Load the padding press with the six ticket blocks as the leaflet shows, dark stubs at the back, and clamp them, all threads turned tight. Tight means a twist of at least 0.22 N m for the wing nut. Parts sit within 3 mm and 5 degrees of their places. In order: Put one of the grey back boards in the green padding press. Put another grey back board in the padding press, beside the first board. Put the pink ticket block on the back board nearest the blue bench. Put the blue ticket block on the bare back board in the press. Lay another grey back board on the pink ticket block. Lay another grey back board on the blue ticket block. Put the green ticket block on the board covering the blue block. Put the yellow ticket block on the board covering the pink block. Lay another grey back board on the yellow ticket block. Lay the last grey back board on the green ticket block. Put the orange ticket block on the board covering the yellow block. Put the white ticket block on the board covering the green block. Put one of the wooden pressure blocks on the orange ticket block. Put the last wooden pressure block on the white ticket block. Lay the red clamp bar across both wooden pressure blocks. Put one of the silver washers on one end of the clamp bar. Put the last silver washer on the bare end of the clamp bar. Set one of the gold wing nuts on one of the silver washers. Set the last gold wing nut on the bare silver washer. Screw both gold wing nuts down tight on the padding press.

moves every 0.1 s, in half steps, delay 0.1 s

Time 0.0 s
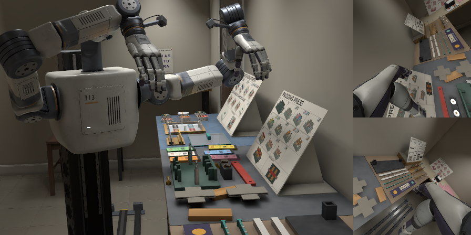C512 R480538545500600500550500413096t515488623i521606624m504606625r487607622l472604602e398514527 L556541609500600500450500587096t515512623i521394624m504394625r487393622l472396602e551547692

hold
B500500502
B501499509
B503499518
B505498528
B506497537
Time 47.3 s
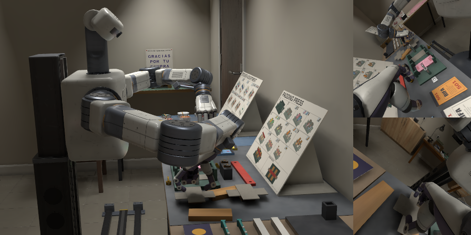C512 R509621556500600500400500494033t515514609i515581610m506543574r490541566l479539559e498565491 L523601664501600500494500600058t515490624i524417625m506416626r490460566l478461560e467557746

L546552595
L541568581502498502500
L530578560
L518574535e500514500
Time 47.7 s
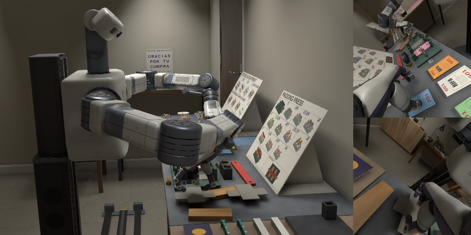C512 R509621556500600500400500494033t515514609i515581610m506543574r490541566l479539559e498565491 L531613680499600500493500600058t515490624i524417625m506416626r490460566l478461560e464561747

L509560519e500508500
L504540506
L502522500
L500510500
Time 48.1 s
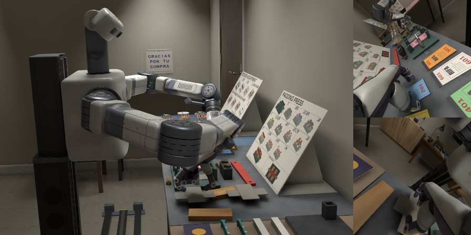C512 R509621556500600500400500494033t515514609i515581610m506543574r490541566l479539559e498565491 L532622682499600500493500600058t515490624i524417625m506416626r490460566l478461560e464563746

hold
hold
hold
L498510498500502500500
L498520498
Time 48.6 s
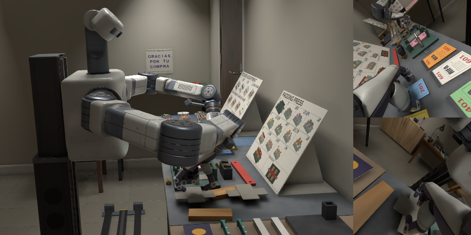C512 R509621556500600500400500494033t515514609i515581610m506543574r490541566l479539559e498565491 L532622682500600501493499600058t515490624i524417625m506416626r490460566l478461560e464563746

L498526500498502500500
L500524502
L500518500
L500512500
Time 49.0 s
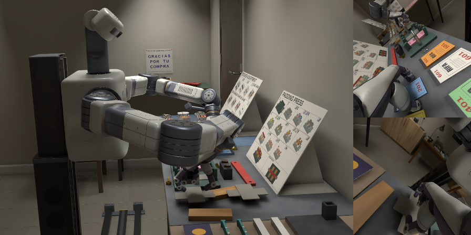C512 R509621556500600500400500494033t515514609i515581610m506543574r490541566l479539559e498565491 L532627682500600500494500600058t515490624i524417625m506416626r490460566l478461560e464565746

hold
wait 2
Lt500495500i500505500m500505500
hold
Lt500495500i500505500m500505500
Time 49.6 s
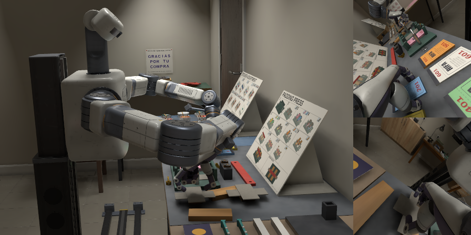C512 R509621556500600500400500494033t515514609i515581610m506543574r490541566l479539559e498565491 L532627682500600500494500600054t515488624i524419626m506418625r490460566l478461560e465565746

Lt500496500i500505500m500505500
Lt500496500i500505500m500505500
Lt500501500i500501500m500505500
Lt501496499i500501499m500501499
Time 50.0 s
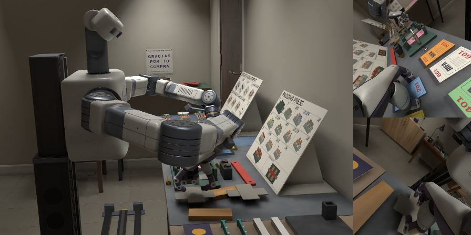C512 R509621556500600500400500494033t515514609i515581610m506543574r490541566l479539559e498565491 L532627682500600500494500600047t515486625i524424626m506423626r490460566l478461560e465565746

Lt501489498i500504499m500503498r500500498l501499498
Lt501482497i499507499m500505498r500500497
Li499508499m500507498l501499497
L500496498i499509499m500508499r500500497
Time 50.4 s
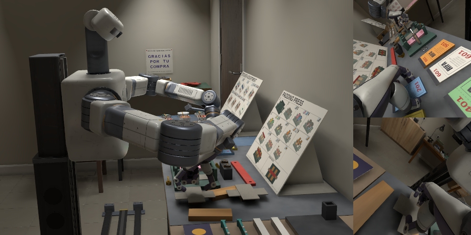C512 R509621556500600500400500494033t515514609i515581610m506543574r490541566l479539559e498565491 L532627682500600500494500600045t515484624i524423625m506423625r490459564l479460558e465565746

L500490498r500500497l501500498
L500476498l500500498
L500460498r500500497l500500498
L495438488500500498500
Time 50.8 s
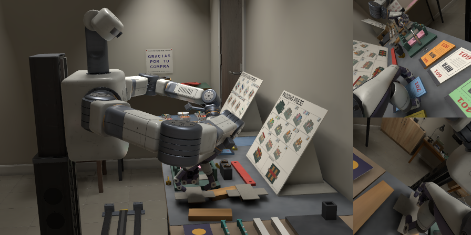C512 R509621556500600500400500494033t515514609i515581610m506543574r490541566l479539559e498565491 L532625682500600500494500600045t515484624i524424625m506424625r490460561l479460555e464564746

L488420467r500499497l500499498
L480412443e508472499
L471420420
L464436402r500499498l500499498
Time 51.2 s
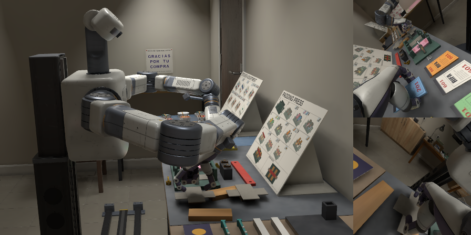C512 R509621556500600500400500494033t515514609i515581610m506543574r490541566l479539559e498565491 L529610675501600500494500600045t515484624i524424625m506424625r490459558l478459553e465559746

L461454391500500500500
L459464385
L457474383e558480472
L457482381r500499499e569476460
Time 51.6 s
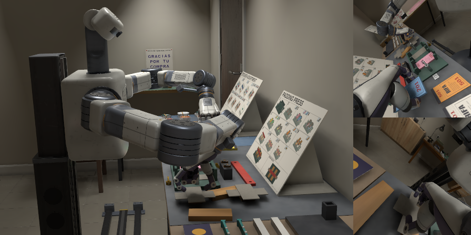C512 R509621556500600500400500494033t515514609i515581610m506543574r490541566l479539559e498565491 L522602655501600501494500600045t515484624i524424625m506424625r490458556l478458551e474557742

L457488381500500498500
L457492381
L457494381
L456502381e585476423
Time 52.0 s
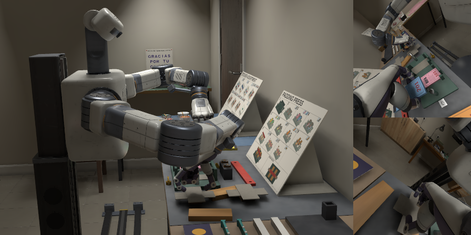C512 R509621556500600500400500494033t515514609i515581610m506543574r490541566l479539559e498565491 L514599632502600501494499600045t515484624i524424625m506424625r490457556l478458551e489552732

L456508381
L459522387498498498500
L464538402
L473548428
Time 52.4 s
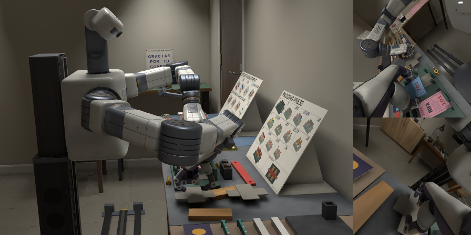C512 R509621556500600500400500494033t515514609i515581610m506543574r490541566l479539559e498565491 L506602611502600501493499600045t515484624i524424625m506424625r490457556l478458551e505550715

L485548459
L495538484
L498524496
hold
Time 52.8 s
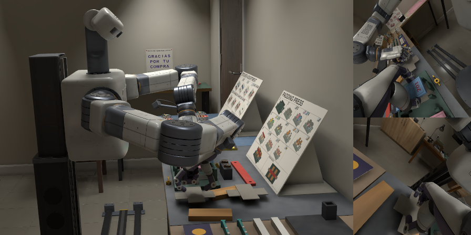C512 R509621556500600500400500494033t515514609i515581610m506543574r490541566l479539559e498565491 L503610603503600501493500600045t515484624i524424625m506424625r490457556l478458551e509554709

hold
hold
R498510500 L498504500498500504500
R498518500 L498508500497500508500
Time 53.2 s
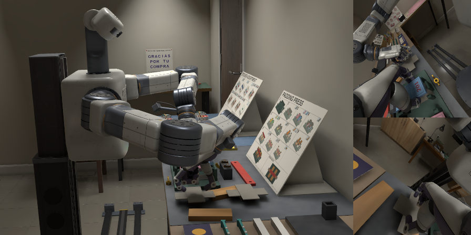C512 R509621556500600500400500494033t515514609i515581610m506543574r490541566l479539559e498565491 L503611603502600500493500600045t515484624i524424625m506424625r490457556l478458551e509555709

R498524500 L500512502497500508500
R500520500 L502514502e498504500
R500516500e500504500 L502518500
R500510500 L502520500
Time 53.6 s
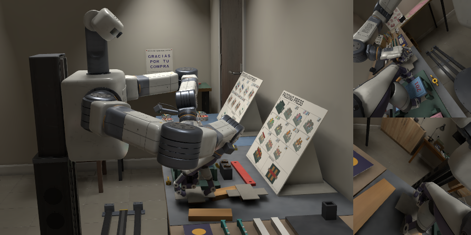C512 R508625556500600500400500494033t515514609i515581610m506543574r490541566l479539559e498567491 L503614603499600499493501600045t515484624i524424625m506424625r490457556l478458551e508556709

L502522500500500496500
L500530502
R500502500 L498532500500500494500
L498532500500500494500
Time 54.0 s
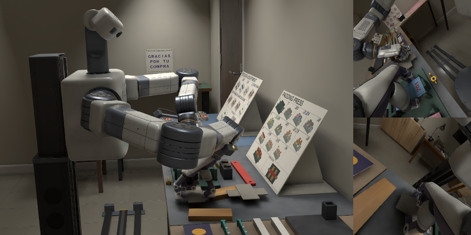C512 R509626556500600500400500494033t515514609i516580610m506543574r490541566l479539559e498567491 L503619603501600499493501600045t515484624i524424625m506424626r490457556l478458551e509559709

L498528500500500494500
Ri499500501 L498522500
L500516500500500498500
L500510498500500498500
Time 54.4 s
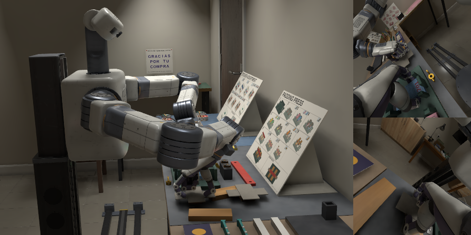C512 R509626556500600500400500494033t515513609i515580610m506543574r490541566l479539559e498567491 L503623603503600499493501600045t515484624i524424625m506424626r490457556l478458551e509562709

hold
Rt500499501
L500502500
hold
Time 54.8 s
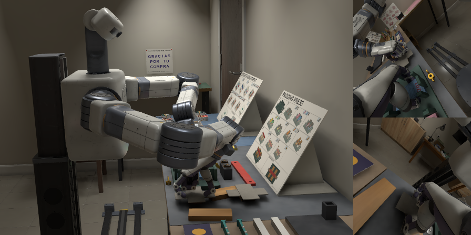C512 R508626556500600500400500494033t515513609i515580610m506543574r490541566l479539559e498567491 L503623603504600499493501600045t515484624i524424625m506424625r490457556l478458551e509562709

hold
R500506500t501505497i501496497 Lt501492500i500504500m500504499
R500510500 Lt501500500i500501500m500501500
Lt500502500i500498500m500498500
Rt501503499i501495500 Lt500504500i500496500m500495500
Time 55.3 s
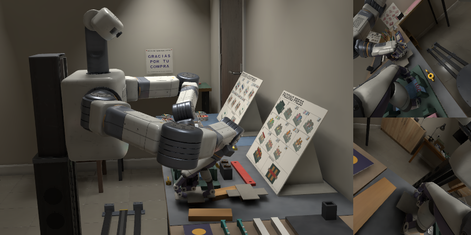C512 R508626556500600500400500494028t516517607i516577607m506543574r490541566l479539559e498567491 L503623603504600499493501600048t515486624i524423625m506423626r490457556l478458551e509562709

Rt500502500i500498500 Lt500505500i500493500m500493500r500501502l500501501
R502502500t500505499i500496499m500500498r500500498l500500498 L500498500r500503503l500500503
R502496500m500500497r500500497l501500497 L500484500t500502500i500497500r500502506l500501503
R500488500i501495499m500500497 L500464500r500501504l501502506
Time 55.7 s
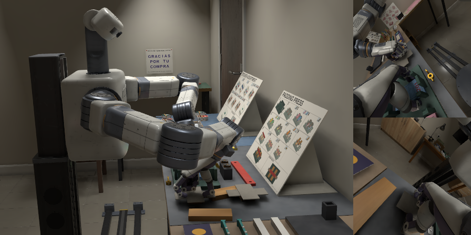C512 R509626556500600500400500494028t516518607i516577607m506543572r490541564l478539558e498567491 L503623603504600499493501600059t515490624i524417625m506416626r490460559l478459553e509562709

R500476500500504500500m500500497r500500497l501501497 L502434502r500500503
R500464502500512500500m500500497r500500497 L499414508r500500502l500500503
R500448506500522500500 L502404534500498500500r500500502l500500502
R499438512500532500500m500500497r500501497l500500498 L502412564r500500502
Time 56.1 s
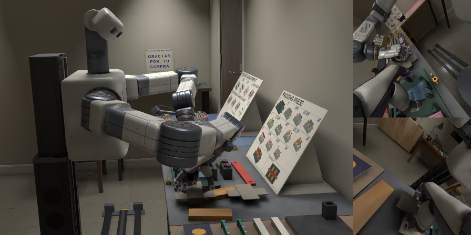C512 R509620557500600500400500501027t516518607i516577608m506543569r490541561l479540555e497565490 L503609605504600499493501600059t515490624i524417625m506416626r490460563l478460558e507553712

R498432524500538500500 L504434596502496502500m500501500r500500502
R498434538500540500500 L503458612r500500502l501500501e409486602
R497444552500542500500m500501498r500501498l500501499 L504480623r500500502e393504607
R496454562500542500500 L504492627500498502500e379518603
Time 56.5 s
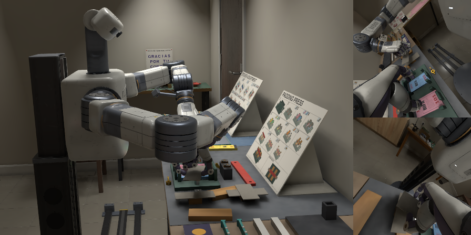C512 R508608563500600500403500526028t516518607i516577608m506544566r490541558l479540553e496561489 L504599624504600500491501600058t515490624i524417625m506417626r490460565l479461559e491549730

R495468572500542500500 L504500629500496502500e372526590
R495480576500542500500e523486519 L504504629e369524576
R495492580502542500500e525492522 L504506627502498502500
R495498580502544500500e527494524 L504510627502498504500
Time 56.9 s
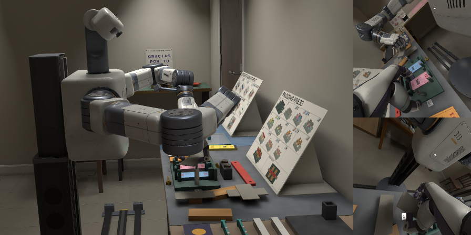C512 R507603577500600499414501551028t516518607i516577608m506544565r490542557l478541552e501558493 L504599648503600499489501599058t515490624i524417625m506417626r490460566l479461560e466554746

R495500580502542500500e524496528 L504512627
R495502580500542500500e526494526 L504518627502496502500
R495504580502542500500e526492530 L504522625
R495506580502542500500 L504528623502496502500
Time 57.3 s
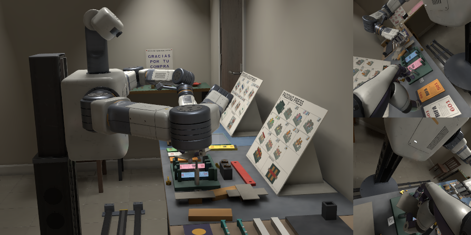C512 R506604592500600499431500573028t516518607i516577608m506544565r490542557l478541552e506557498 L505602672502600500487500599058t515490624i524417625m506417626r490460566l479461560e444557751

R495506578502542500500 L504538619
R497506578500542500500 L503550612502498502500
R497510580500544498500 L502566596502498502500
R495514580500542498500 L503572574
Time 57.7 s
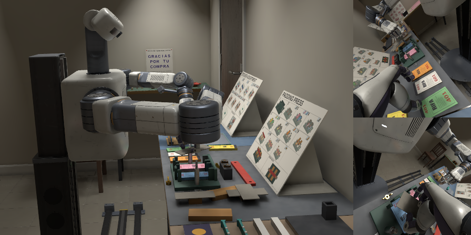C512 R506605607499600499454501589028t516518607i516577608m506544565r490542557l478541552e512555506 L505611693500600500486500599058t515490624i524417625m506417626r490460566l479461560e432559752

R495518580502542498500e533478554 L503568546
R495522574502542500500e530476556 L501552522500498500500
R498528566502540500500 L500532506
R497534554500536498500 L500516500
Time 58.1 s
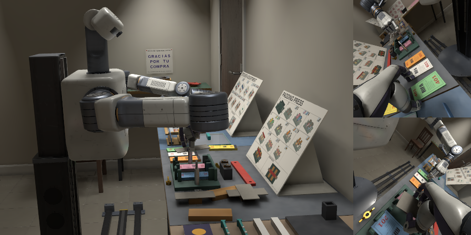C512 R505609621499600499479500598028t516518607i516577608m506544565r490542557l478541552e518551517 L506621699500600500485500599058t515490624i524417625m506417626r490460566l479461560e431559752

R498534536500528498500
R499530518502518498500
R500520506502510500500 L500500500
R500512500
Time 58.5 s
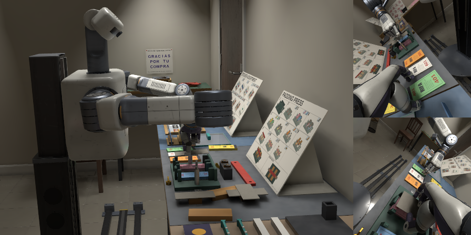C512 R504614626499600500493500600028t516518607i516577608m506544565r490542557l478541552e520552521 L506622699500600500484500599058t515490624i524417625m506417626r490460566l479461560e431559752

R500506500
hold
hold
hold
R502506498499498510500
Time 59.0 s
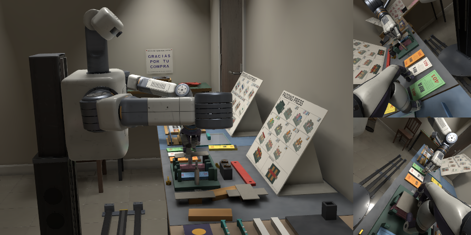C512 R504615626499600500493500600028t516518607i516577608m506544565r490542557l478541552e520553522 L506622699500600500484500599058t515490624i524417625m506417626r490460566l479461560e431559752

R502510498501498520500
R502514498501498520500
R500516500
R500518500e502502506
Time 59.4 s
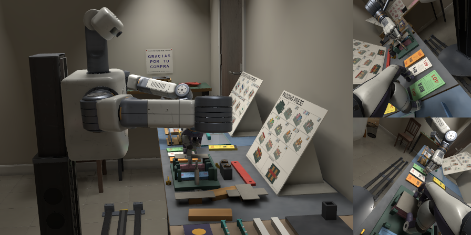C512 R504617625490599500492499600028t516518607i516577608m506544565r490542557l478541552e520556521 L506622699500600500484500599058t515490624i524417625m506417626r490460566l479461560e431559752

R502520500500500498500e502500506
R502524500500500494500e502502506
R500528500501500492500e502512504
R498528500501500492500
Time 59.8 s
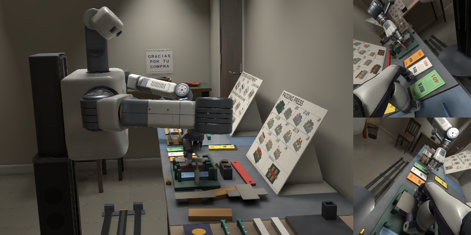C512 R504621626491600500492499600028t516518607i516577608m506544565r490542557l478541552e520557522 L506622699500600500484500599058t515490624i524417625m506417626r490460566l479461560e431559752

R500522500500500494500
R498516500
R500510500500500498500
hold
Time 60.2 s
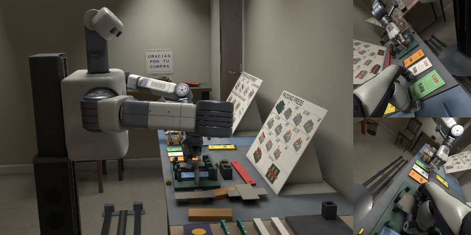C512 R504625626495600500492499600028t516518607i516577608m506544565r490542557l478541552e521559522 L506622699500600500484500599058t515490624i524417625m506417626r490460566l479461560e431559752

R500502500
hold
hold
Rt500502499i500497499
Rt501500500i500499500
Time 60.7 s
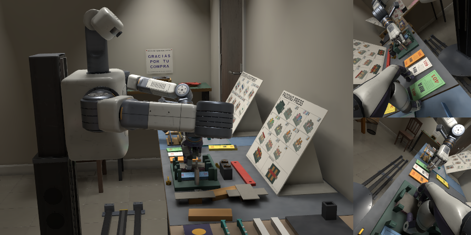C512 R504625626495600500492499600028t516518607i516577608m506544565r490542557l478541552e521559522 L506622699500600500484500599058t515490624i524417625m506417626r490460566l479461560e431559752

Rt500498500i500502501
Rt499496502i499504504
hold
Rt499497502i500502501m500499503r500500502l500500502
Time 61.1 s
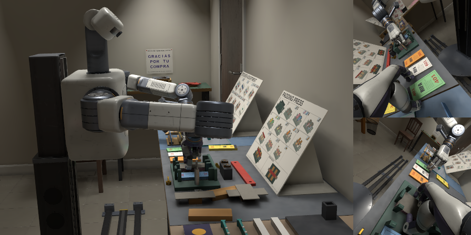C512 R504625626495600500492499600033t516515608i515581611m506544565r490542557l478541552e521559522 L506622699500600500484500599058t515490624i524417625m506417626r490460566l479461560e431559752

R500492500i500500499m500499505r500499504l501498503
R500480500m500500506l501497503
R500458496m500500506l501498503
R501436490r500500502l500500502
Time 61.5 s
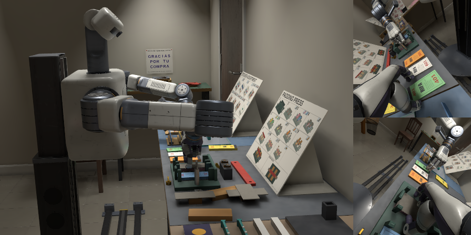C512 R504622625495600500492499600034t515513609i516581610m506544571r490541561l479538556e520557521 L506622699500600500484500599058t515490624i524417625m506417626r490460566l479461560e431559752

R500432466500500498500r500500502l500500502
R498448430m500500501r500500502l500500502
R497470398498500498500r500500502e439482394
R497484384r500500502l500500501e423492387
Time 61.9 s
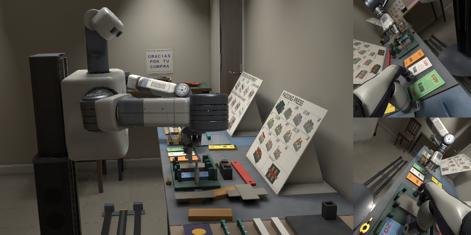C512 R504612614496600501492499600034t515513609i515581610m506543574r490541564l479538558e514552509 L506622699500600500484500599058t515490624i524417625m506417626r490460566l479461560e431559752

R498492382498500498500r500500502l500501501e411504388
R500498382e399512389 L500500500
R497502384500502498500r500499501e388514399
R498504382
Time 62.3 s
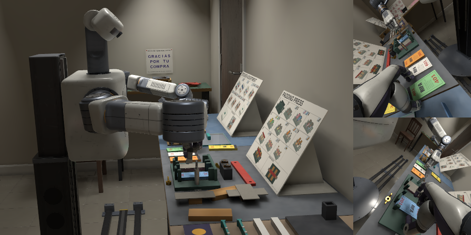C512 R504611592498600501493499600034t515513609i515581610m506543574r490541566l478539559e495553488 L506622699500600500484500599058t515490624i524417625m506417626r490460566l479461560e431559752

R498510382
R500514382498500500500
R499524392498500498500
R500536406
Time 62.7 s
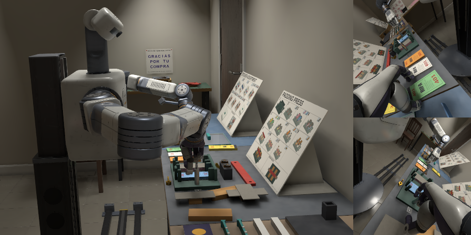C512 R504613571499600501494499600034t515513609i515581610m506543574r490540566l478539559e471557475 L506622699500600500484500599058t515490624i524417625m506417626r490460566l479461560e431559752

R498542430
R501542458
R501532482
R502520494
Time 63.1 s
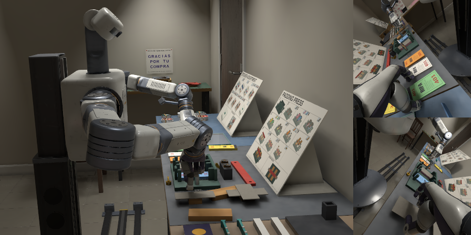C512 R503620561499600501493499600034t515513609i515581610m506543574r490540566l478539559e462559472 L506622699500600500484500599058t515490624i524417625m506417626r490460566l479461560e431559752

R500510498
hold
hold
hold
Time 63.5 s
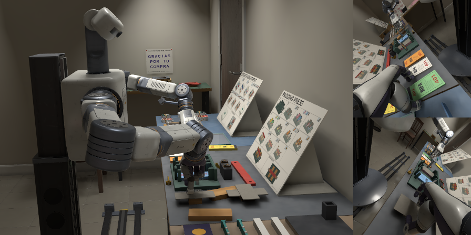C512 R504622561499600500493500600034t515513609i515581610m506543574r490540566l478539559e462560472 L506622699500600500484500599058t515490624i524417625m506417626r490460566l479461560e431559752

R500508500
R500518500498500498500
R500524500
R500520500
R500514500
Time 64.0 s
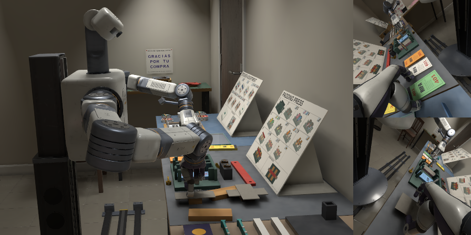C512 R504625561500600500494500600034t515513609i515581610m506543574r490540566l478539559e462560472 L506622699500600500484500599058t515490624i524417625m506417626r490460566l479461560e431559752

R500510500
R500506500
hold
hold
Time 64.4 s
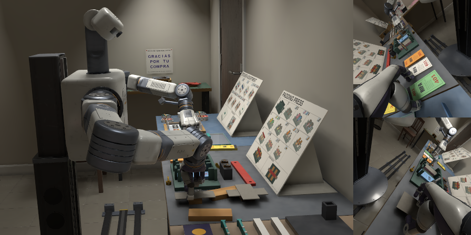C512 R504627561500600499493501600034t515513609i515581610m506543574r490540566l478539559e463561472 L506622699500600500484500599058t515490624i524417625m506417626r490460566l479461560e431559752

hold
R500504500t501506497i501494497
R500506500
hold
Rt500501499
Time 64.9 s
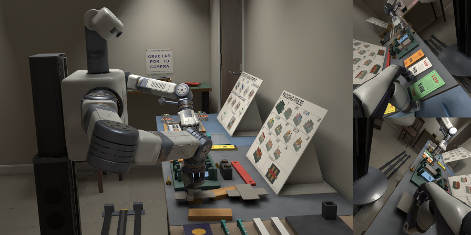C512 R504627561500600500493501600028t516517607i516577608m506543574r490540566l478539559e463561472 L506622699500600500484500599058t515490624i524417625m506417626r490460566l479461560e431559752

R500502500t500503499i500496499m500500499r500500499l501500499
Rt500504499i501495499m500500497r500500497l501500497
R500494500
R500486500m500500497r500500497
R500470502i500495499m500500497r500500497l500500498
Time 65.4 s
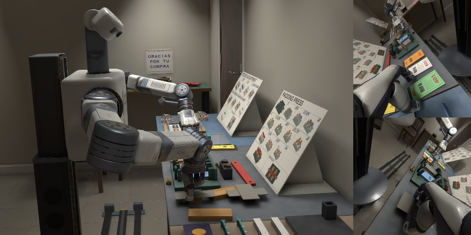C512 R503627561500600499493501600028t517518607i517577608m506543571r490540563l479539557e462560472 L506622699500600500484500599058t515490624i524417625m506417626r490460566l479461560e431559752

R500454506
R501432518m500500497r500500497l500500498
R502418534
R504416562m500500497r500501498l500501498e561474520
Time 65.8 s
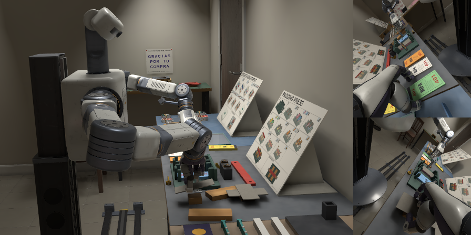C512 R504617563501600500494500600028t517518607i516577608m506544568r490540560l479539554e464559472 L506622699500600500484500599058t515490624i524417625m506417626r490460566l479461560e431559752

R506430587e592468530
R507452605e615462547
R507470615t499503499m500501499r499501499l500501499
R506488619
